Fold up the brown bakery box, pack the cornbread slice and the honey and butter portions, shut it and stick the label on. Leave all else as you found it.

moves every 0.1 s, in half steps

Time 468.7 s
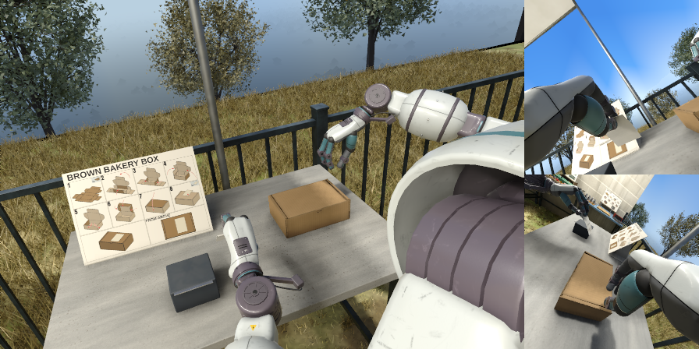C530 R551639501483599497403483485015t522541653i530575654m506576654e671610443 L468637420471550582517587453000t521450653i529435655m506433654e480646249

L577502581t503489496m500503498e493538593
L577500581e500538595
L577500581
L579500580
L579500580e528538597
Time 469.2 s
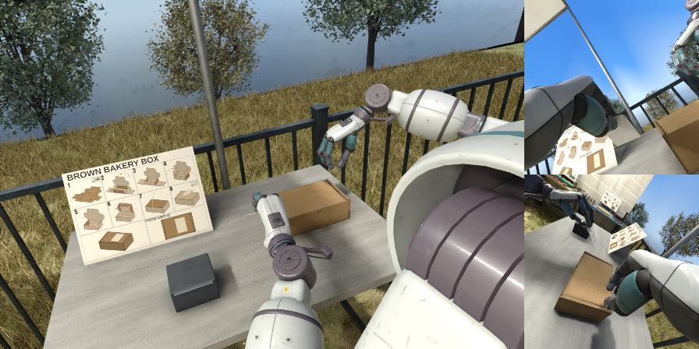C530 R551639502483599497403483485015t522541653i530575654m506576654e671610443 L490638443471550582517587453000t521450652i529436655m506433654e483658274

L577498581e529534599
L576498583499502501500e538532599
L577502581e549532596
L579500580e552528593
L580500578e556524591
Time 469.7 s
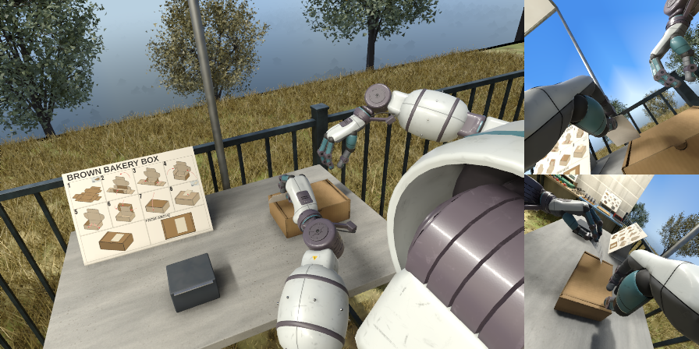C530 R551639502483599497403483485015t522541653i530575654m506576654e671610443 L509638464471550582516587453000t521450652i529436655m506433654e494666299

L582500577e560520587
L586502573e566516581
L591504564e572514573
L590504554e569512561
L561502532e544506538
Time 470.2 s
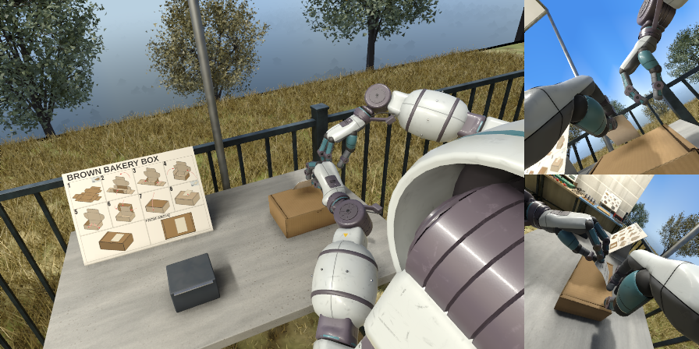C530 R551639502483599497403483485015t522541653i530575654m506576654e671610443 L531638481471550582516587453000t521450652i529436655m506433654e511671319

L524500512501502499500e517502514
Le499500499
hold
hold
hold
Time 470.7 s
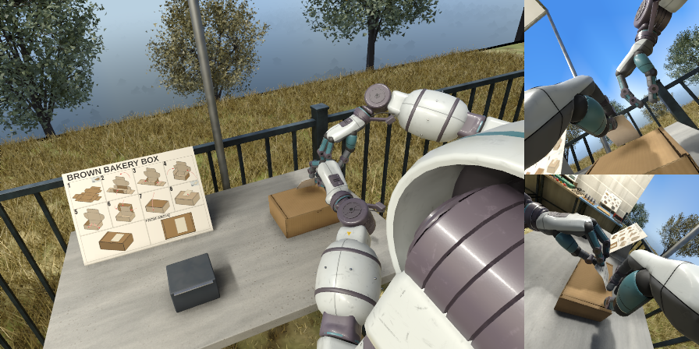C530 R551639501483599497403483485015t522541653i530575654m506576654e671610443 L532638482472550582516587453000t521450652i529436655m506433654e513671321

R490506496 L501512501e493498499
R477510492 L503524500e486496497
R470512488 L503532494e477496495
R470512488 L503530489e483498489
R473512488501500501500 L504530484
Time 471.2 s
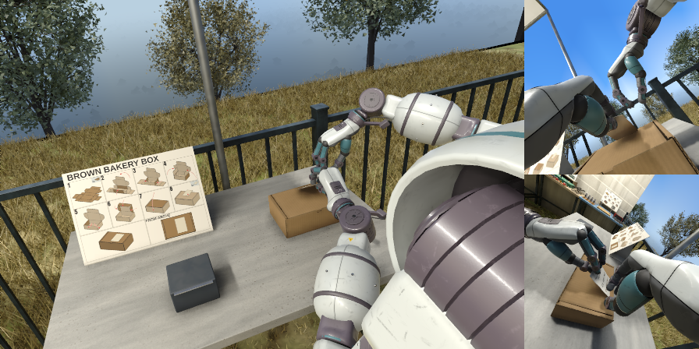C530 R546641500483599497403483485015t522541653i530575654m506576654e668611443 L533644481472550582516587453000t521450652i529436655m506433654e510670320

R473512488 L505530486t503490497i500512495
R473512488 L505532486
R470512488 L504530487
R472512489 L503532489
R472514489 L503530491
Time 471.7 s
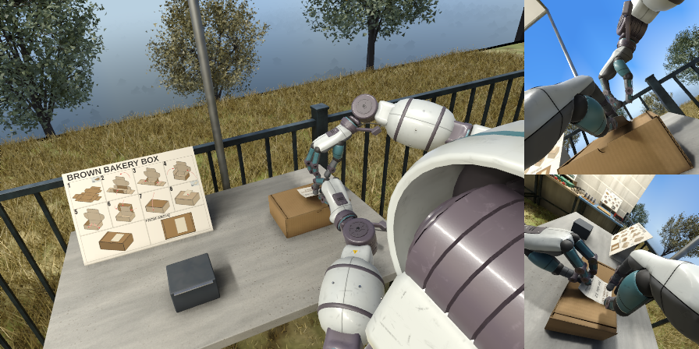C530 R538645496483598498403483485015t522541653i530575654m506576654e664613443 L534652477472550582516587453000t521451653i529436655m506433654e512672314

R473522490 L503520494
R474530492
R477536492
R479536493
R486532495
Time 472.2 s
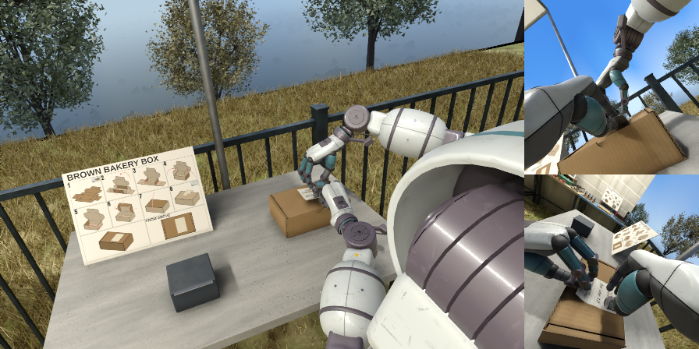C530 R533651494483598497403482485015t522541653i530575654m506576654e659617442 L534654476472550582516587453000t521451653i529436655m506433654e513672313

R494526497
R500522500
R501520501
R501514501
Rt499498501
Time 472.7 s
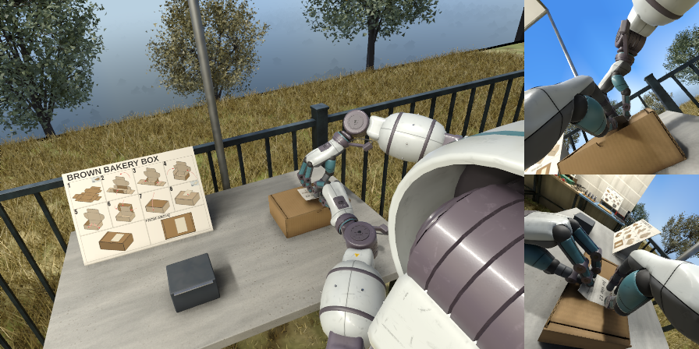C530 R532656494483598498403482485012t522543652i530575654m506576654e658619441 L535654476472550582516587453000t521451653i529436655m506433654e513672313

hold
hold
Rt499496501 Lt501495499i500506498m500501500
Lt500499500i500501500m500501500
Rt498495501 Lt500501500i500499500m500499500
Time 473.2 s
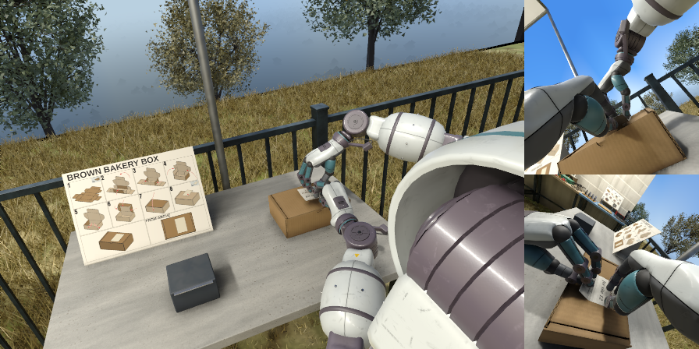C530 R532656494483599498403483485012t522543652i530575654m506576654e658619441 L534654476472550582516587453000t521452653i529436655m506433654e513672313

Rt498495502
Rt498494502 Lt500501500i500499500m500498500
Li500498500m500498500
Rt498494501 Lt501503499i500494500m500495500
Rt498493501 Lt501509499i500486501m500491500
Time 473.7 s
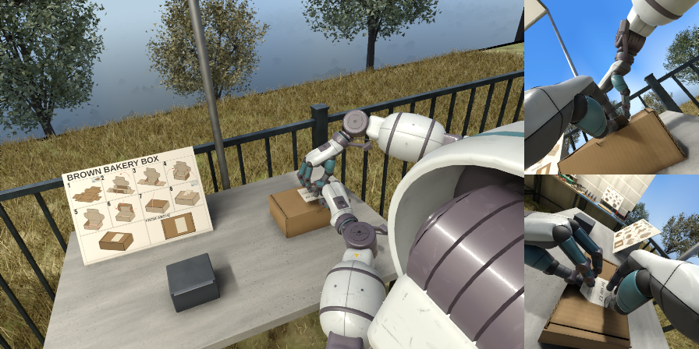C530 R532655494483599498403483485013t522542653i530575654m506576654e658619441 L534654476472550582516587453005t520456653i529432655m506429654e513672313

Lt502511499i500488500m500491501
Rt497493502 Lt501511500m500495501
Rt497493502 Lt501510500
Lt501510501
Rt497492501 L501506499t501510501e493498499
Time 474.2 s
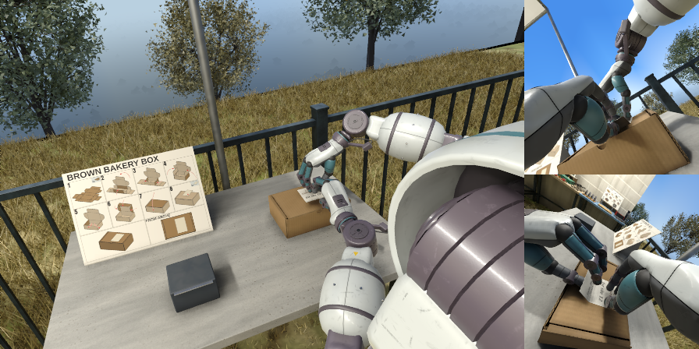C530 R532655494483598498403483485013t522542653i530575654m506576654e658619441 L534653477472550582517587453018t521461652i529422655m506422655e513672314

L501502499t501511501
L501498499m500499500
L501496499t501510502
Rt497492502 L503496494
L504498490
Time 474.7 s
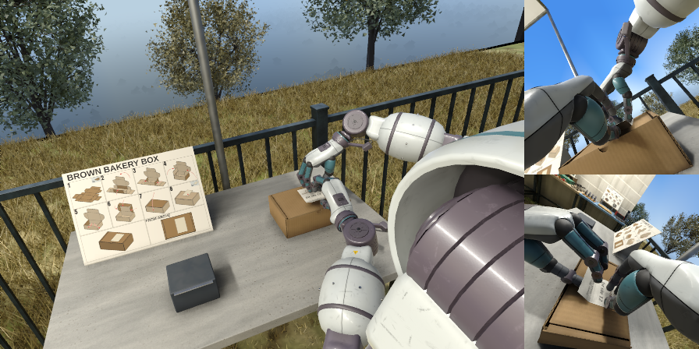C530 R532655494483598498403483485014t522542653i530575654m506576654e658619441 L534652476472550582516587453026t522468653i529422655m506421655e512672314

Rt496491502 L506500489t501503501
R501514501 L507502484t500502500
L507502484t500501500
L505500483t499500500
L505500483t499499500
